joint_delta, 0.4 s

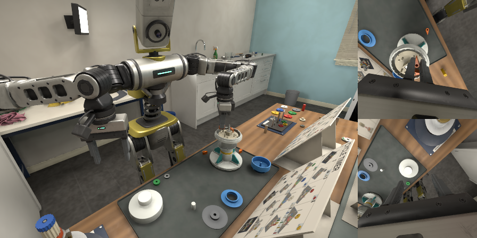R joints 124 87 -113 128 -82 97 -105, 310 -342 275, 0 0 -100, -55 -84 0, 70. L joints 80 49 -85 130 -97 92 -57, 323 152 196, 0 0 -100, -67 74 -1, 12. Torso joints 457. Base. Camera 728 -448 578, -69 58 -44, 66 75 -3

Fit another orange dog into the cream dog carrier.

L482500487497474487498488 B500500500
